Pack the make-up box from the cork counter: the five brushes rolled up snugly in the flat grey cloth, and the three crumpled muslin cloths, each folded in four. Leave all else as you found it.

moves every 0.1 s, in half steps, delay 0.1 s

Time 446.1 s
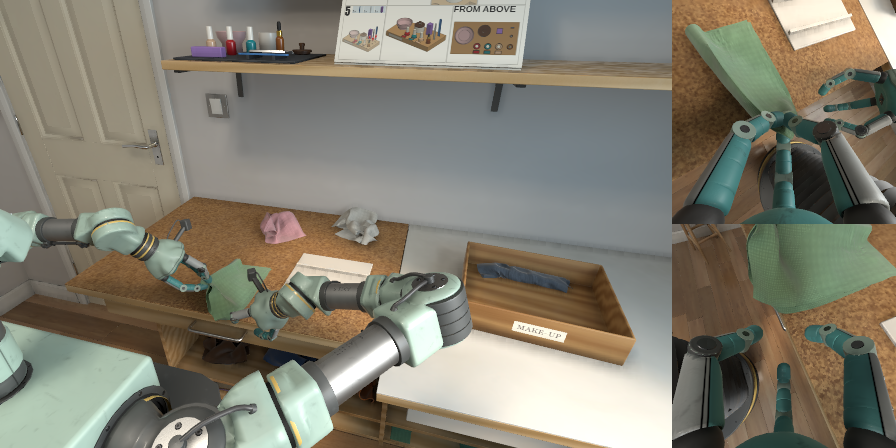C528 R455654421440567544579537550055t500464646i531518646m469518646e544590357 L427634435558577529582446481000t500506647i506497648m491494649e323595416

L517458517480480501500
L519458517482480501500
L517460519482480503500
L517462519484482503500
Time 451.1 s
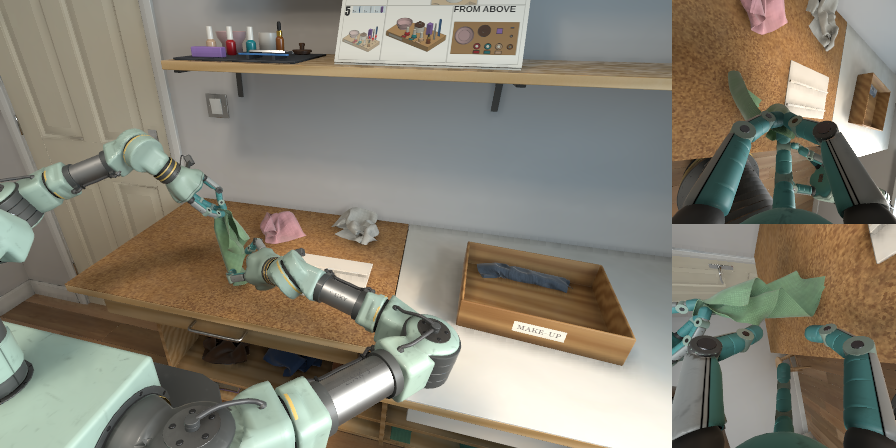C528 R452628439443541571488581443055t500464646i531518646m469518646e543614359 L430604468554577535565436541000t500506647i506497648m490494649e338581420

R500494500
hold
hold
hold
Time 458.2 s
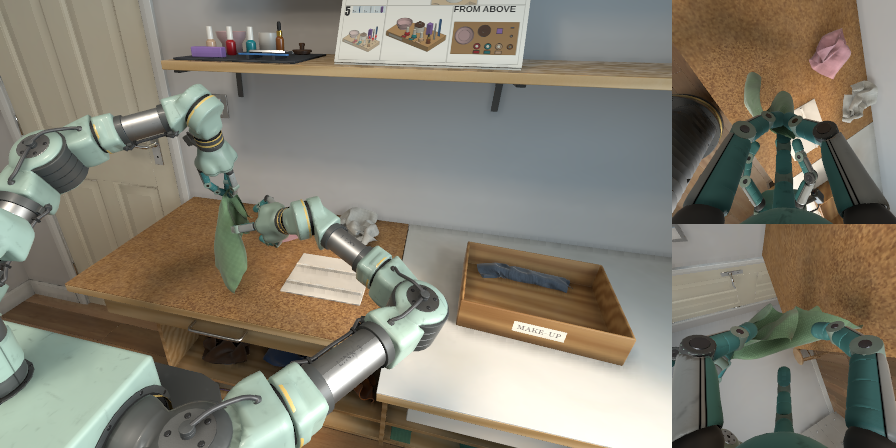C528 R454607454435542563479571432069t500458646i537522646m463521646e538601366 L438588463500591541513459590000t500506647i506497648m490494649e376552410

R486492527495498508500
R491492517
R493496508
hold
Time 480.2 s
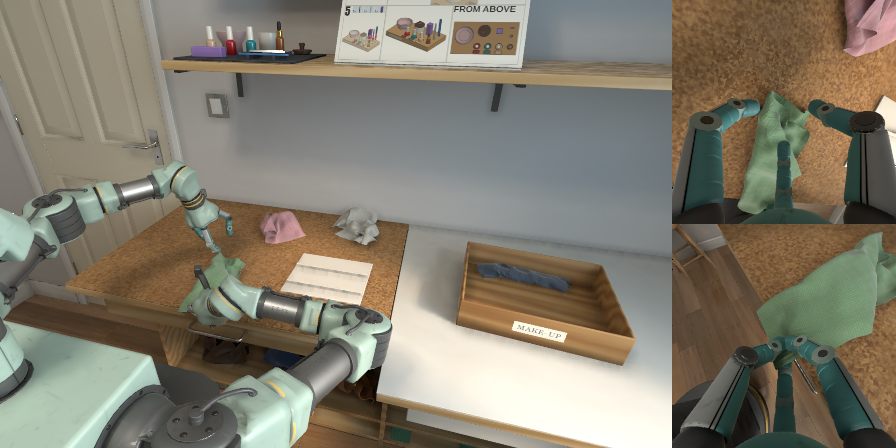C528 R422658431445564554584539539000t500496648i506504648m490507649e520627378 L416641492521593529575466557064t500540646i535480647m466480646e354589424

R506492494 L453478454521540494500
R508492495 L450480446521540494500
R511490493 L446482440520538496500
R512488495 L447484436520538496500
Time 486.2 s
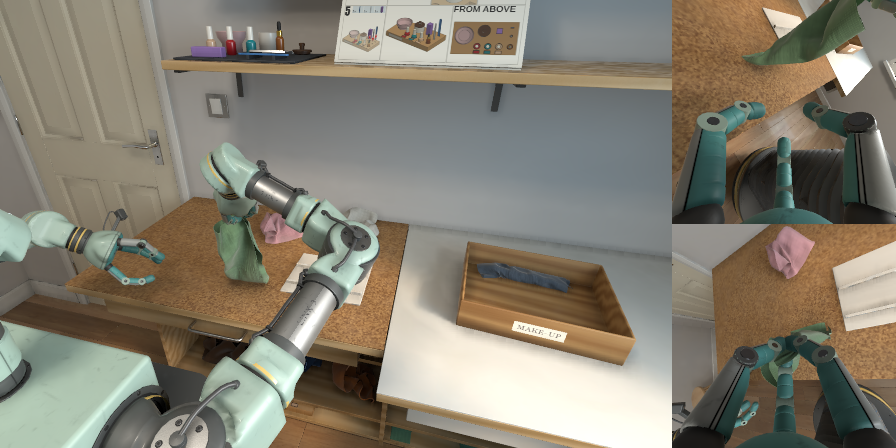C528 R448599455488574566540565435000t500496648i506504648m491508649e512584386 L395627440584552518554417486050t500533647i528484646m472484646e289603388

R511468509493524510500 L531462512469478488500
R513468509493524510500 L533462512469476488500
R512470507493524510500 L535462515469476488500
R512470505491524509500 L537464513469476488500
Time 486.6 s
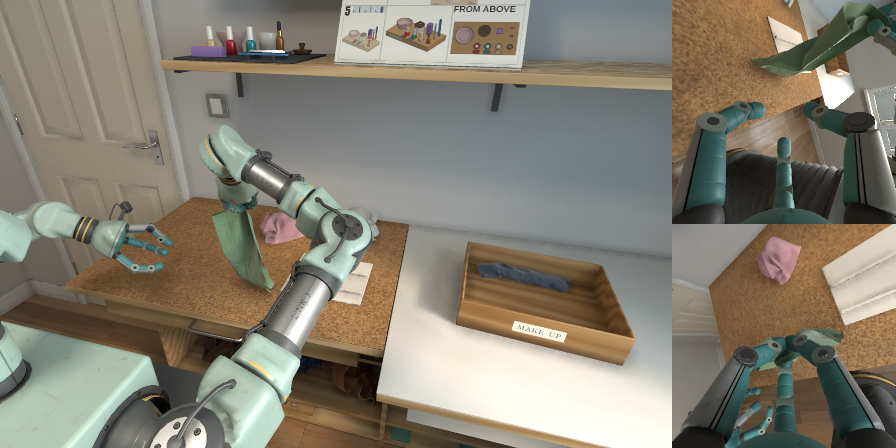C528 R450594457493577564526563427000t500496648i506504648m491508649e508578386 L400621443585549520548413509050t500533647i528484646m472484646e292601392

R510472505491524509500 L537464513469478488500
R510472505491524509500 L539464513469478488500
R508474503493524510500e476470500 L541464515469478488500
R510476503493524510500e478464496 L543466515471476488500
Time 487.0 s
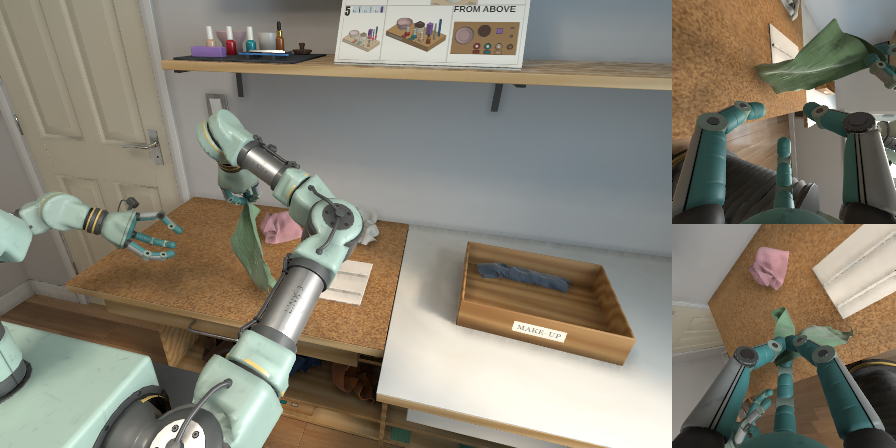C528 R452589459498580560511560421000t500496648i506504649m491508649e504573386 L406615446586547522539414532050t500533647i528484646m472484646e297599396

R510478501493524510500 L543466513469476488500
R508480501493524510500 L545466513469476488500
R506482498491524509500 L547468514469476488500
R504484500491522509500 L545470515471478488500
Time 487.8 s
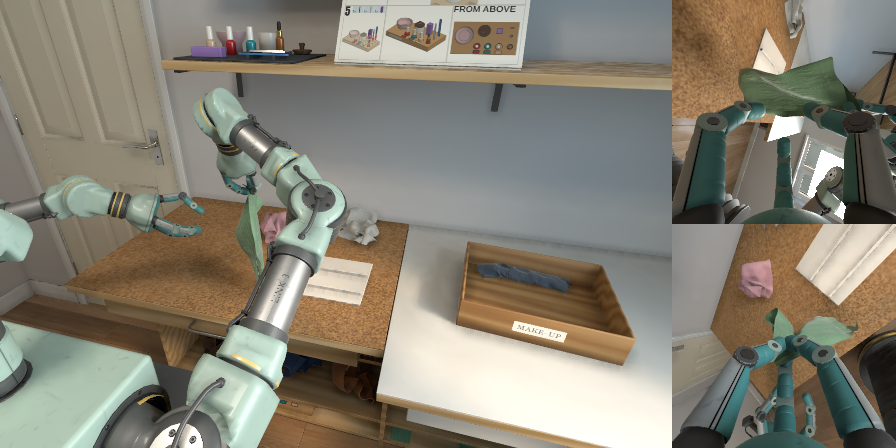C528 R454585460504585553485553416000t500496648i506504649m491508649e498565385 L420606452585543529516426565050t500533647i528484646m472484646e307593405

hold
hold
hold
R504496496
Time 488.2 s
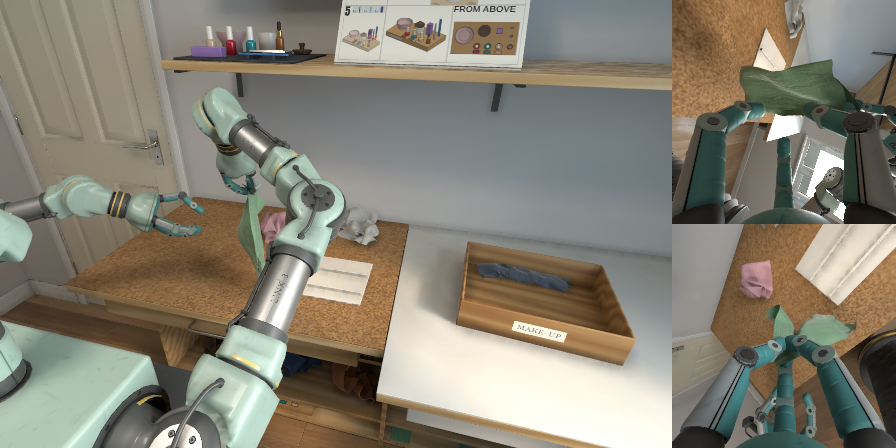C528 R454584459504585553485553416000t500496648i506504649m491508649e498565385 L420606451585544529516426566050t500533647i528484646m472484646e307593405

hold
R504496496
hold
hold
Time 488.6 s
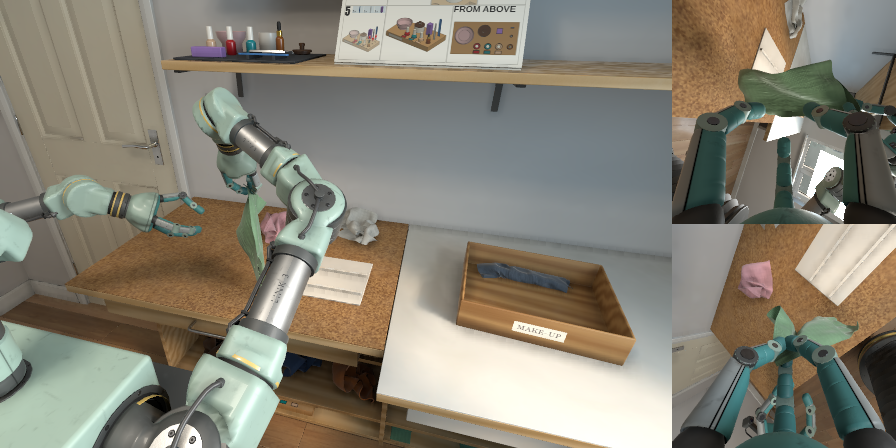C528 R454584459504585553485553416000t500496648i506504649m491508649e498565385 L420606451585544529516426566050t500533647i528484646m472484646e307593405

hold
hold
hold
hold
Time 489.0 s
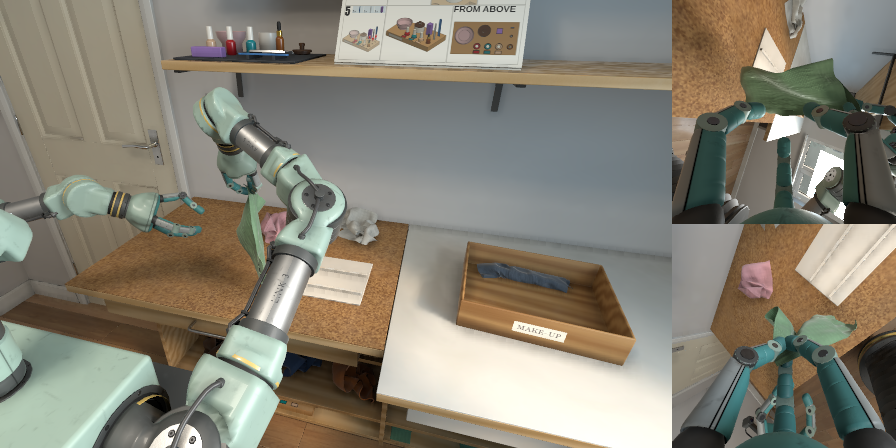C528 R454584459504585553485553416000t500496648i506504649m491508649e498565385 L419606451585544529516426566050t500533647i528484646m472484646e307593405

hold
hold
hold
hold
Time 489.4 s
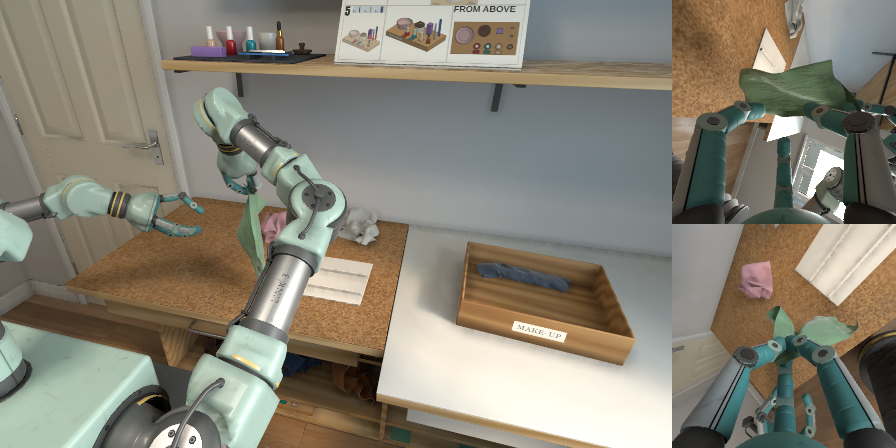C528 R454584459504585553485553416000t500496648i506504649m491508649e498565385 L419606451585544529516426566050t500533647i528484646m472484646e307593405

hold
hold
hold
hold
hold
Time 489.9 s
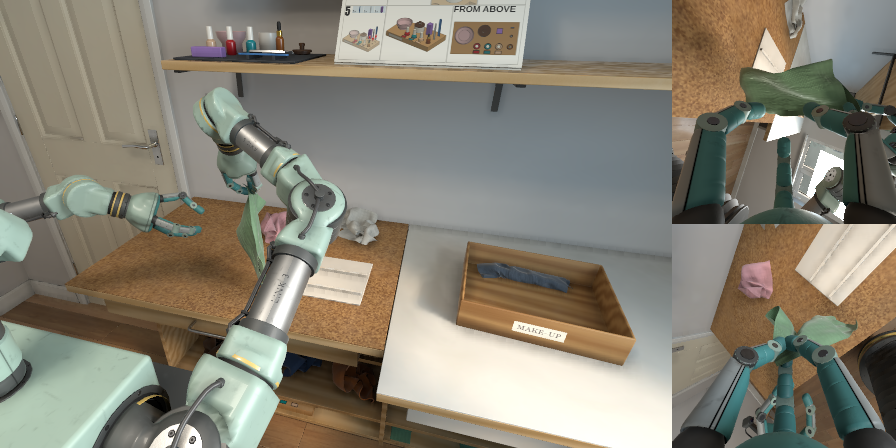C528 R454584459504585553485553416000t500496648i506504649m491508649e498565385 L419606451585544529516426566050t500533647i528484646m472484646e307593405

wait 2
R505496492502488500500 L504492496500502500500t500498500i499501500m501501500
R509494487502476500500 L506488494502506500500t500494498i494504498m506503498
R511494481502466500500 L510482495502508500500t500498499i498501499m502501499
R513492481500464500500 L510482495502510500500t500494498i493504498m507504498
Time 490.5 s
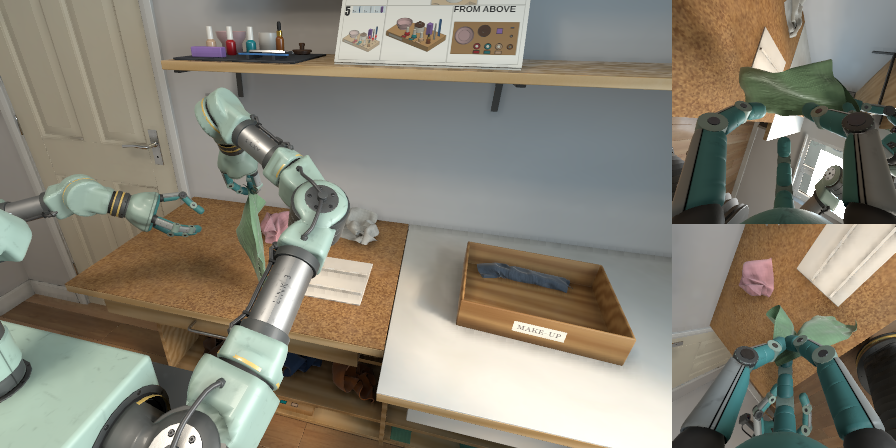C528 R454584459501584554490553416000t500496648i506504649m491508649e500566385 L420605451586543528516426565046t500531646i527485646m473485646e307593405

R511494481500464500500 L510482495502508498500t500502501i502499501m498499501
R511492483500464500500 L508484495502508498500
R509494481500464498500 L508482495502508498500
R511492481500464498500 L508482495502510500500i502499501
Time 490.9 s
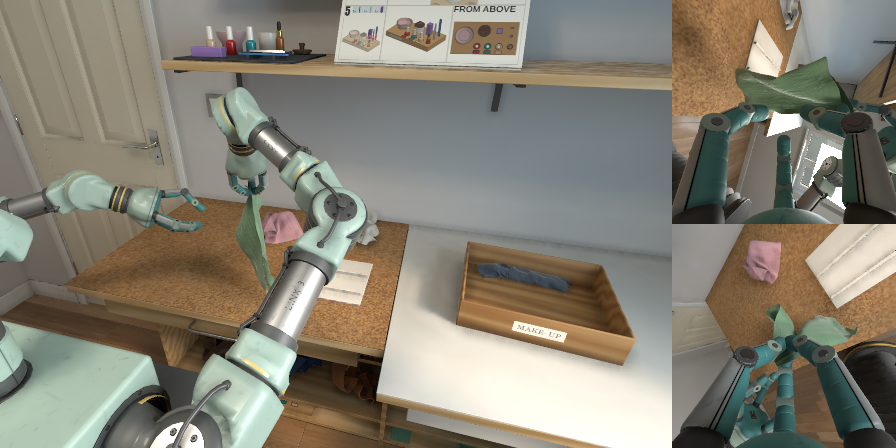C528 R456583456489584552511554416000t500496648i506504649m491507649e508568382 L421602451588542523520425563044t500531646i526485646m474485646e309593407

R511492481502462498500 L510482495502510500500
R513492483502462500500 L510484495502510500500
R511494483500464500500 L508482495500508500500
R511494483500464500500 L508482495500508500500e510496507
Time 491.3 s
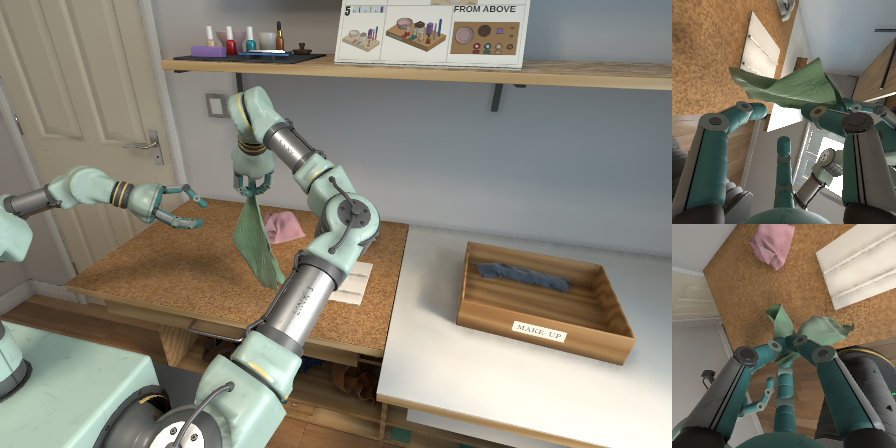C528 R457582453479584550528554420000t500496648i506504649m491507649e511569381 L423600450589542519523424561046t500531646i527485647m473485646e310593408

R509492481500464500500 L508482495502508500500e513496509
R511492481502464498500 L508482495502508498500e513498509
R511492483502464498500 L510484495502508498500e513500509
R511492483500464498500 L508484495502508498500
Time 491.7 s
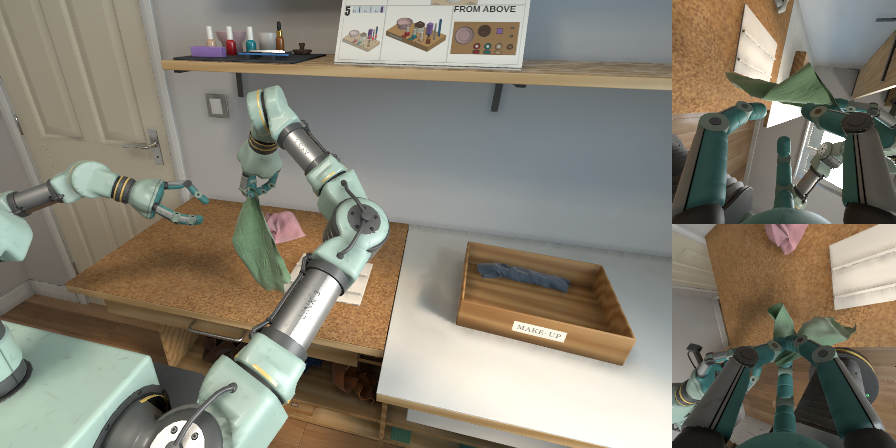C528 R459582450469584544547554430000t500496648i506504649m491507649e515571379 L424597449590542514526424560046t500531646i527485647m473485646e312592409

R511492483500464500500 L508482497502510500500
R511492483500464500500 L508482495502510500500
R511492483502464500500 L510482495502510500500
R509494483502464498500 L510482495502508498500
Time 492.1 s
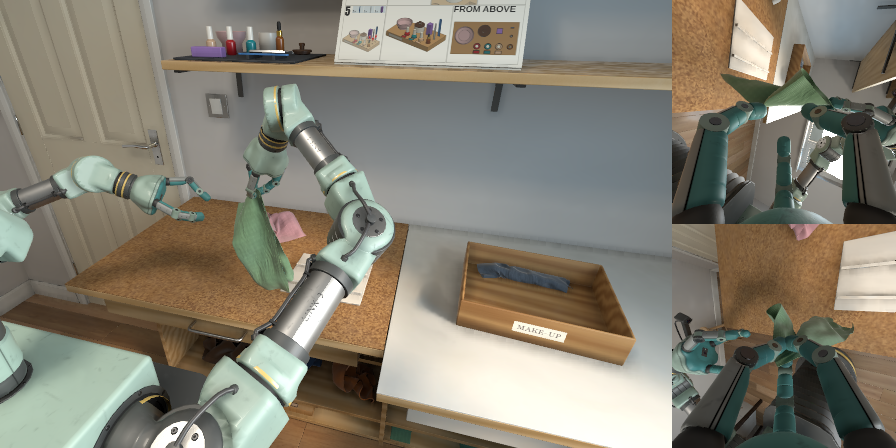C528 R460581448461584537559554440000t500496648i506504649m491507649e516571378 L425595449590541510529423558046t500531646i527485647m473485646e314591410

R509492483502464498500 L508482495500508498500
R509494483500464498500 L508482495500508500500
R509494483500462498500 L508482495502508500500
R509494483500464500500 L508484495502508500500
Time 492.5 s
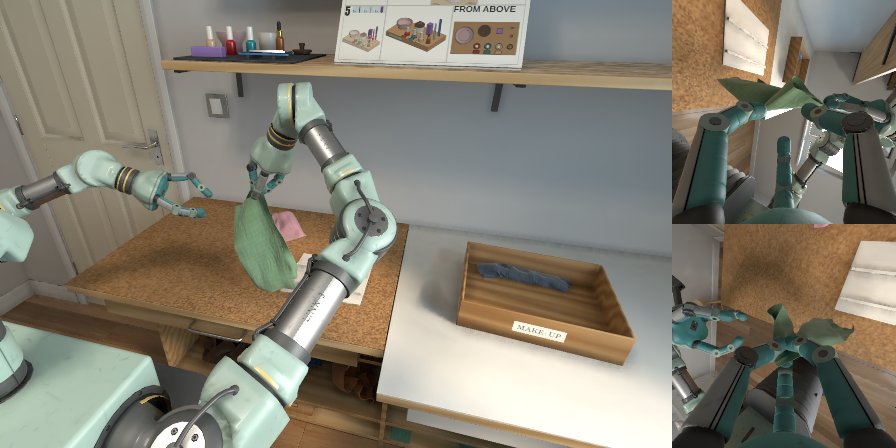C528 R462580445454585527573553457000t500496648i506504649m491507649e517569377 L427592448591541505532423555046t500531646i527485647m473485646e316591412

R507494488500476500500 L506488496
R505494492500488500500
hold
hold
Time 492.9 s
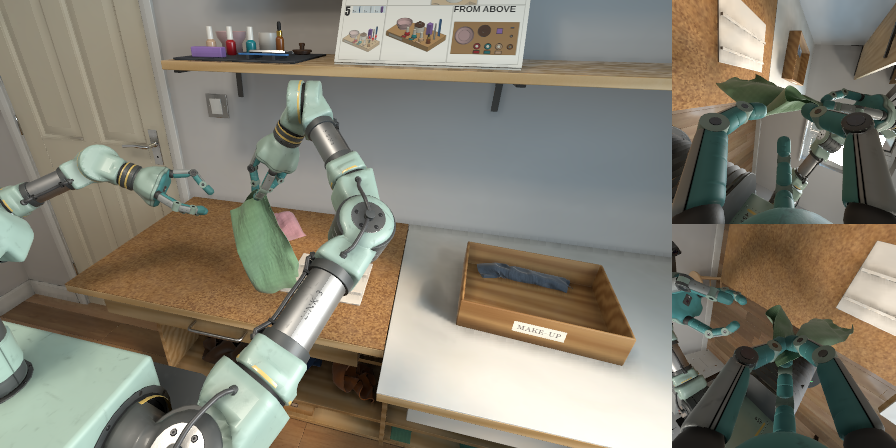C528 R463579443451585520578553468000t500496648i506504649m491507649e516568377 L428590448591541503533422554046t500531646i527485647m473485646e318590412

hold
hold
hold
hold
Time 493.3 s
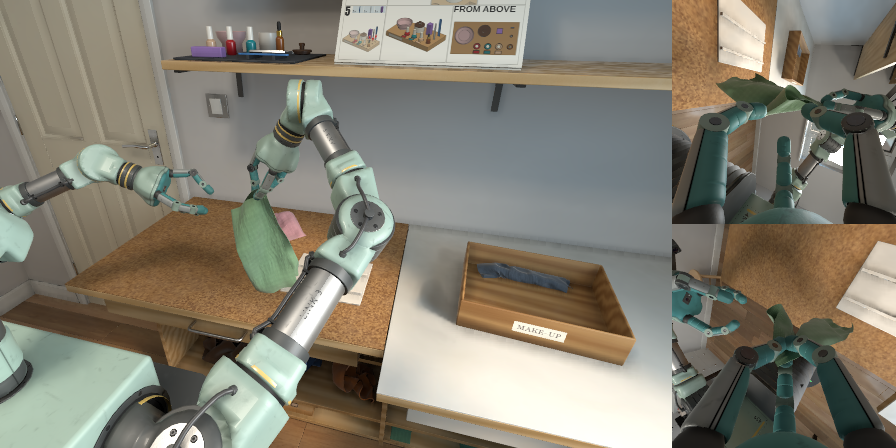C528 R463579443451585520578553468000t500496648i506504649m491507649e516568377 L428590448591541503533422554046t500531646i527485647m473485646e318590412

hold
hold
hold
hold
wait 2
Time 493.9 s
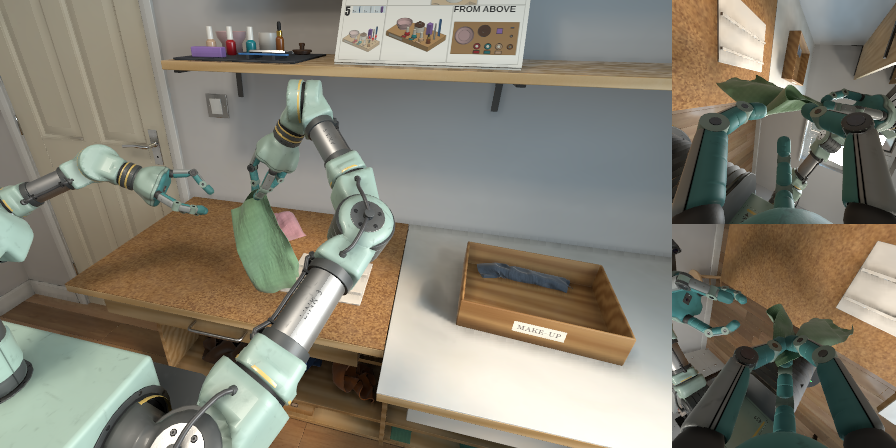C528 R463579443451585520578553468000t500496648i506504649m491507649e516568377 L428590448591541503533422554046t500531646i527485647m473485646e318590412

hold
hold
hold
hold
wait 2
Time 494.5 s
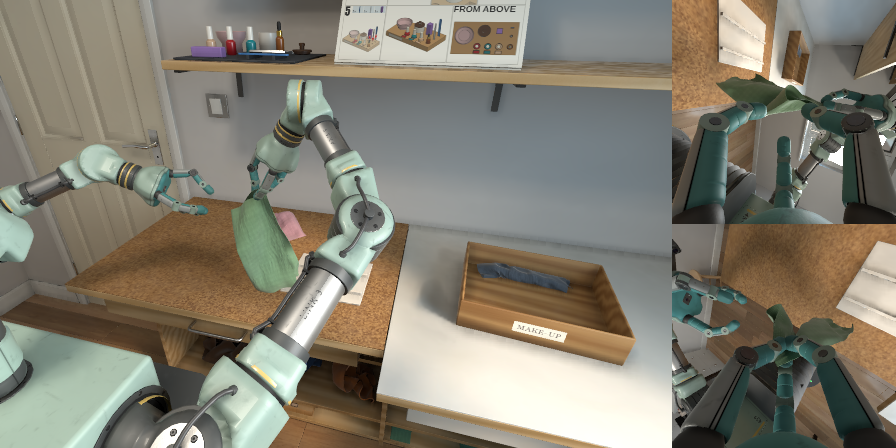C528 R463579443451585520578553468000t500496648i506504649m491507649e516568377 L428590448591541503533423554046t500531646i527485647m473485646e318590412

hold
hold
L516498507500512504500t500504500i503498500m496498500
L529498518497524510500
L542500523497532512500
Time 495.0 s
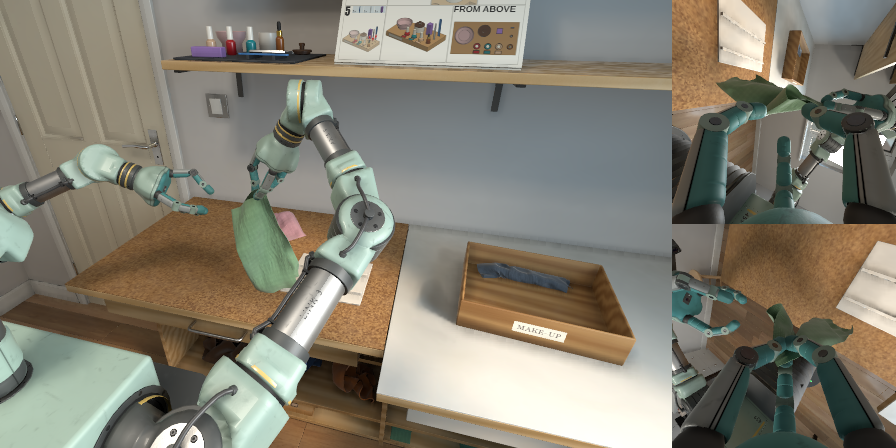C528 R463579443451585520578553468000t500496648i506504649m491507649e516568377 L429590449591542500536423553050t500533647i528484647m472484646e322590415

R502500498 L544500523497534514500
L543500519497534514500
L539500517497534514500
L535500513497532512500
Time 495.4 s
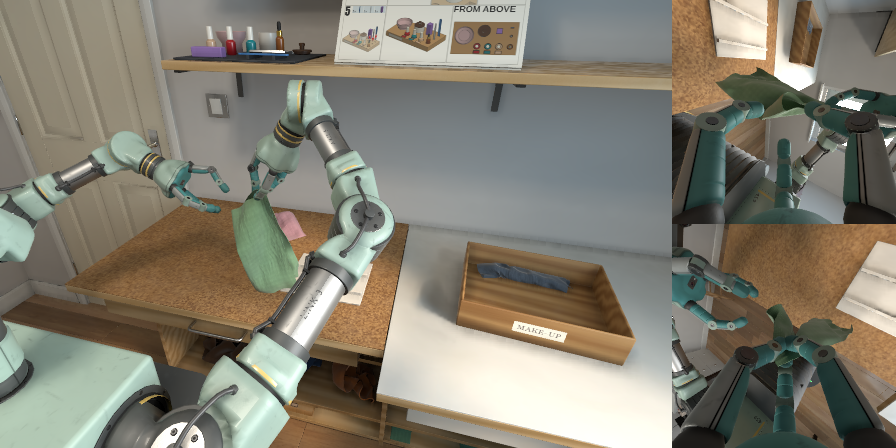C528 R463579443451585520578553468000t500496648i506504649m491507649e516568377 L436591453585549480552428546054t500535647i530483647m469483646e339586421

L533502509497532514500
L532504504497534514500
L530504500497532512500
L529506494497522508500
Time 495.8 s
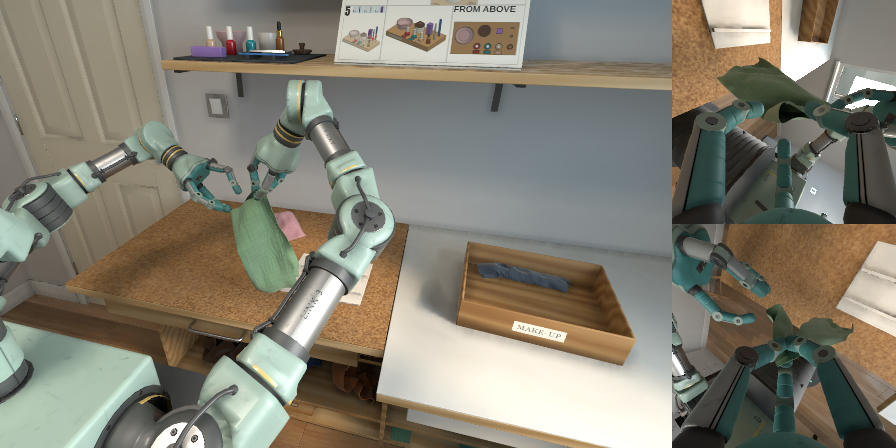C528 R463579443451585520578553468000t500496648i506504649m491507649e516568377 L442592455575555463566434535054t500535647i530483647m469482646e359580423

L525506490
L523510488
L519514487
L519516487
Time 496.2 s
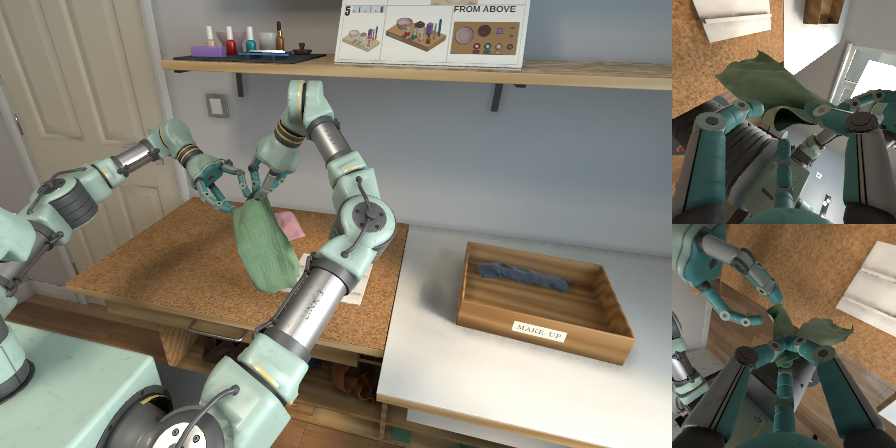C528 R463579443451585520578553468000t500496648i506504649m491507649e516568377 L446593454571556457570436531054t500535647i530483647m469482646e366579423

L517516487
L513512487
L509508489t500497500i498501500m503502500
L503504488i496503499
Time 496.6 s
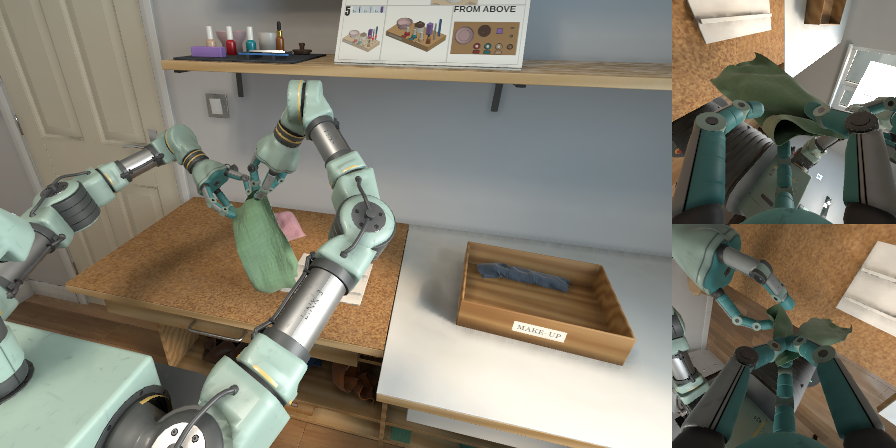C528 R463579443451585520578553468000t500496648i506504649m491507649e516568377 L449597453571556457570436531054t500535647i530483647m469482646e366581423

L499500488i497502500m502501500
L495498488t500496500i496502500m504502500
L495496490t500497499i497501499
L497498490t500494498i492504497m508504498
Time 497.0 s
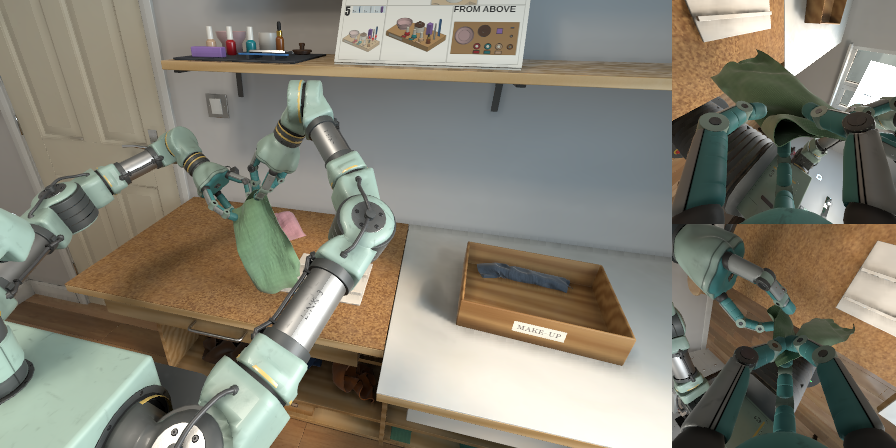C528 R463579443451585520578553468000t500496648i506504649m491507649e516568377 L449597451571556457570436531046t500531646i527485646m472484646e364582423

L497498490t500496500i496502500m504502500
L497498488
L495496488t500495501i499501501m502501501
Lt500497501i497502501m503502501
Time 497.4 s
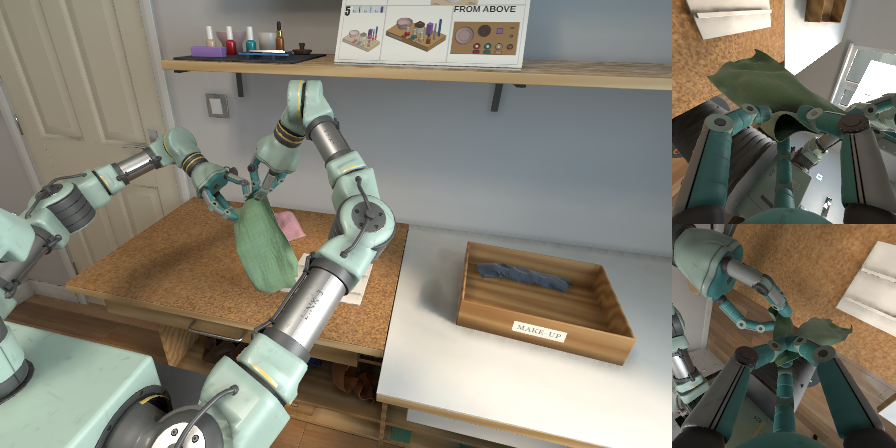C528 R463579443451585520578553468000t500496648i506504649m491507649e516568377 L449597450571556457570436531035t500526646i522487646m478487646e362583424

L497498490t500496500m506504500
L499498490t500495500i497502500m504502500
L497498490t500495500i496503500m504503500
L497498492t500495500i496503500m504502500
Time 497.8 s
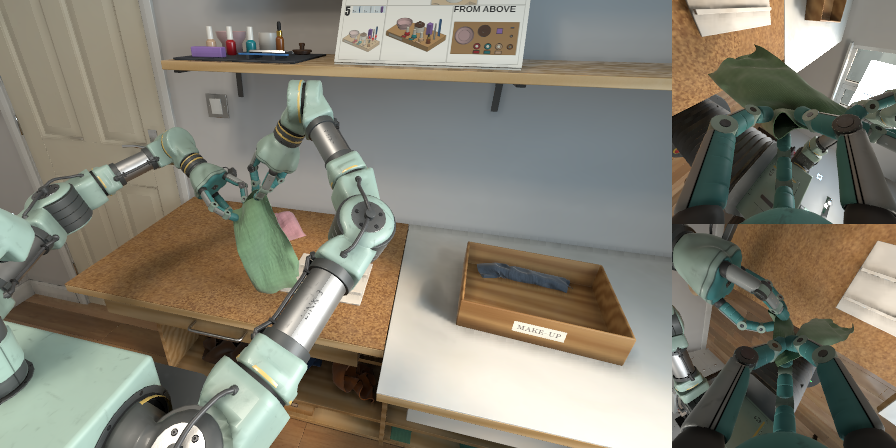C528 R463579443451585520578553468000t500496648i506504649m491507649e516568377 L449597449571556457570436531025t500520646i518489647m483490646e361583424

L497498492t500495500i496502500m504502500
L499498492t500495500i495502500m504502500
L499498492t500495500i495502500m504502500
Lt500495500i495503500m504503500
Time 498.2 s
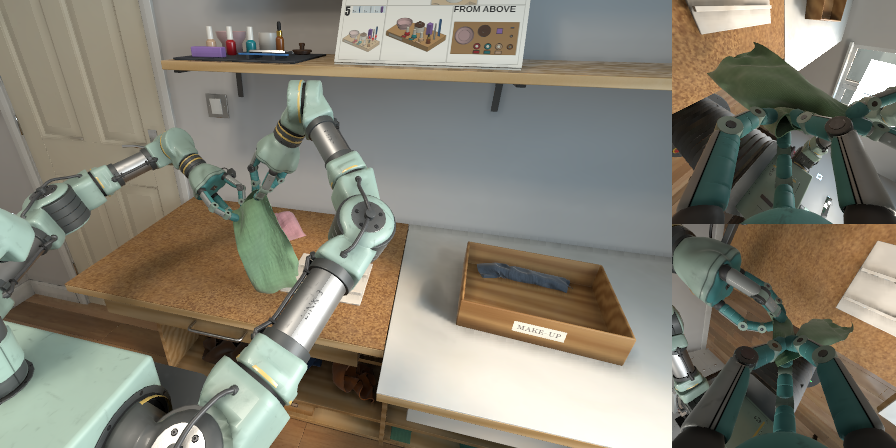C528 R463579443451585520578553468000t500496648i506504649m491507649e516568377 L448597448571556457570436531015t500514647i514492647m487492647e360583424

Lt500495500i495503500m505503500
Lt500495500i495503500m505503500
Lt500494500i495503500m505503500
Lt500494499i494504499m506503499
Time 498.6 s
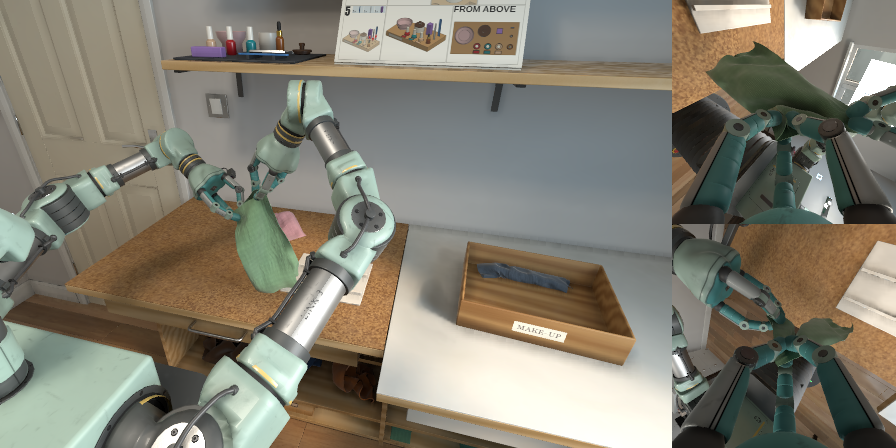C528 R463579443451585520578553468000t500496648i506504649m491507649e516568377 L448597448571556457570435531005t500510647i509494647m491495647e359583424

Lt500496499i493505499m507504499
Lt500497498i492505498m503502498
Lt500491496i491506495m509505495
Lt500486493i485508490m515508491
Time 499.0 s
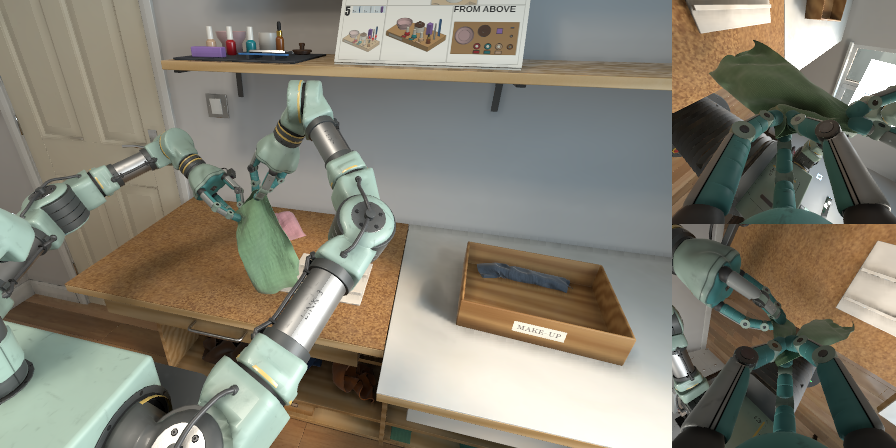C528 R463579443451585520578553468000t500496648i506504649m491507649e516568377 L448597448571556457570436531003t500510649i508495650m491496649e359583424

Lt500482491i481511487m519510488
hold
hold
hold
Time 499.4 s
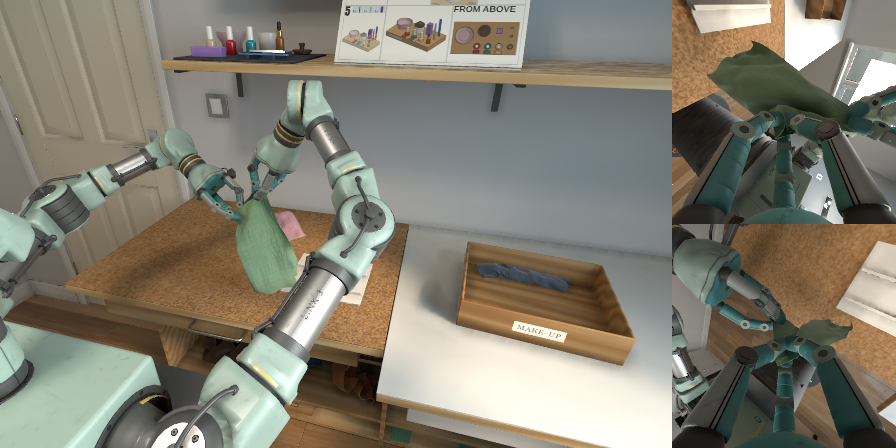C528 R463579443451585520578553468000t500496648i506504649m491507649e516568377 L448597448571556457570436531002t500509648i508495649m492495649e359583424

L498498496
hold
L496500496
hold
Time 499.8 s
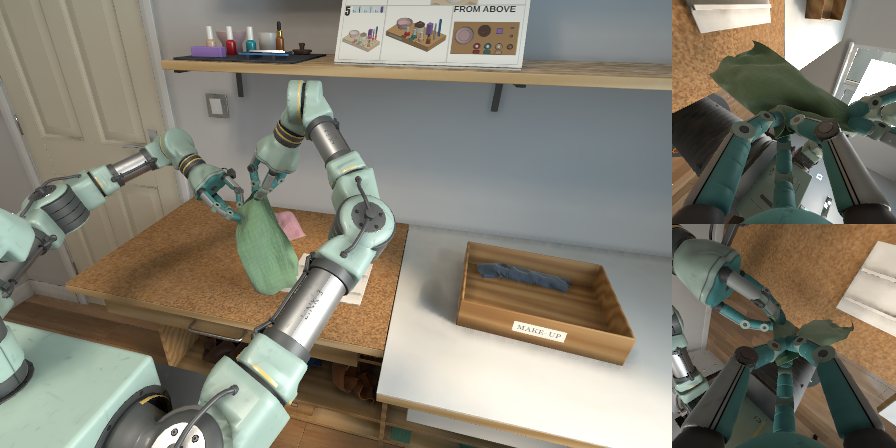C528 R463579443451585520578553468000t500496648i506504649m491507649e516568377 L448597448571556457570436531002t500509648i507495649m492495649e359583424

hold
L498498496
hold
hold
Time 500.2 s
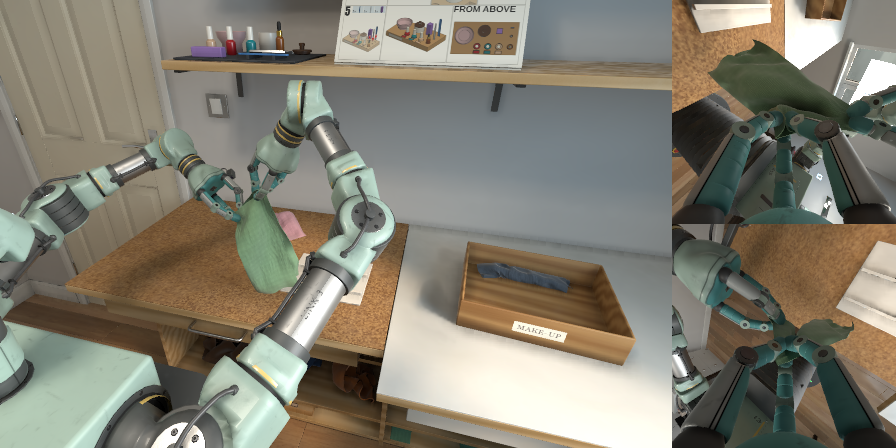C528 R463580443451585520578553468000t500496648i506504649m491507649e516568377 L448597447571556457570436531002t500509648i507495649m492495649e359583424

hold
hold
hold
hold
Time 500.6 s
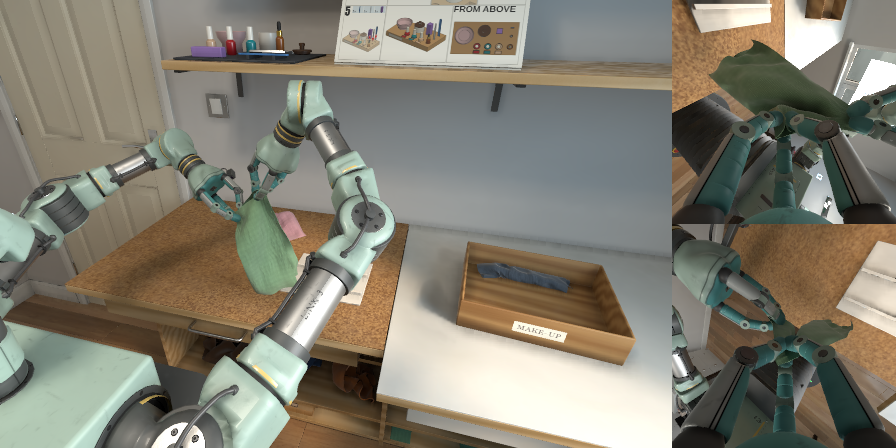C528 R463580443451585520578553468000t500496648i506504649m491507649e516568377 L448597447571556457570436531002t500509648i507495649m492495649e359583424

hold
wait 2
R500494498502506500500 L496488500508498505500
R500490500502510502500 L492478501513494509500
R502486500502514502500 L488468503521492512500
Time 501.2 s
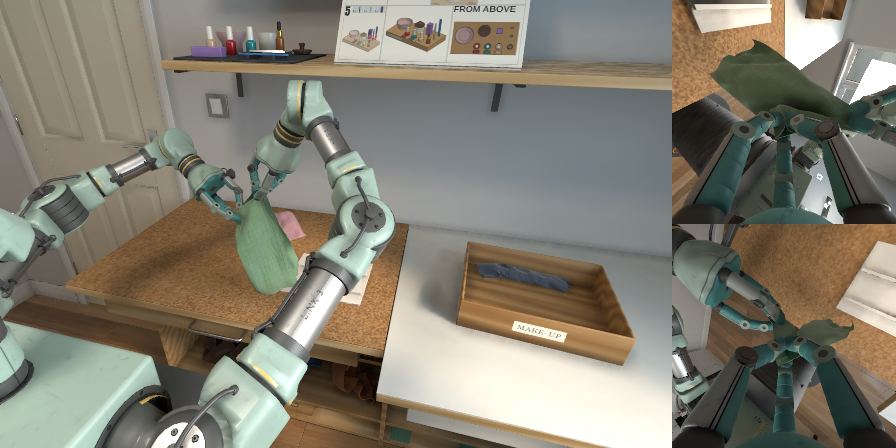C528 R463579443451585522578553467000t500496648i506504649m491507649e517568377 L448597448570558459571436530002t500509648i507495649m492495649e359581423

R502486500502516502500 L486468503521492512500
R500486500504516502500 L488468505523492512500
R500488502504516502500 L487468507521492512500
R500490502504516502500 L490468505521492514500
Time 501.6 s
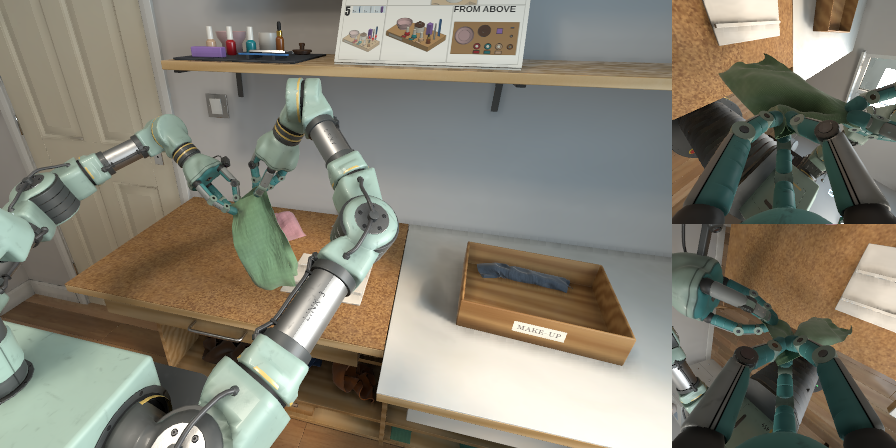C528 R463577444452584526574555461000t500496648i506504649m491507649e517568376 L446592449568566469573437526002t500509648i507495649m492495649e357576422

R502490502502516502500 L490468505521492514500
R502488500502516502500 L490468503523492514500
R502488502502516502500e498506504 L490468503523492512500
R500488502504516502500 L492468503523492512500
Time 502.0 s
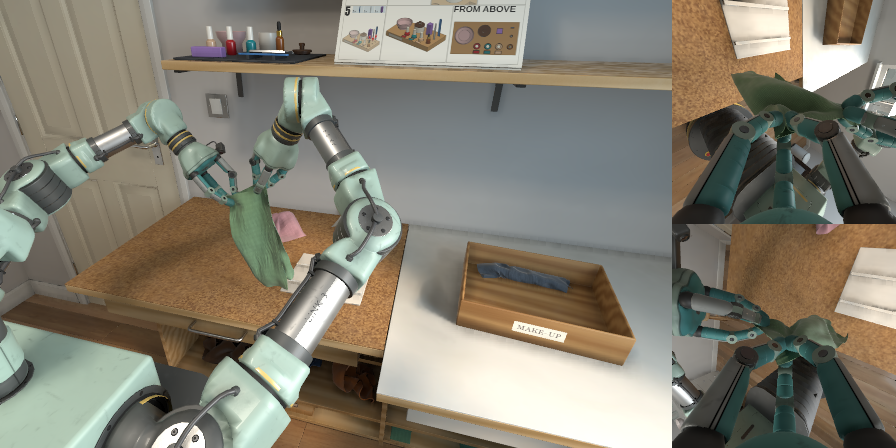C528 R463576445454582533568557454000t500496648i506504649m491507649e518569376 L444587451563576483578441521002t500509648i507495649m492495649e356567418

R500490502502516502500 L492468503521492512500
R500490502502516500500 L492466505521492512500
R500488502502516502500 L492468503521492512500
R498488502504516502500 L492468503523492512500
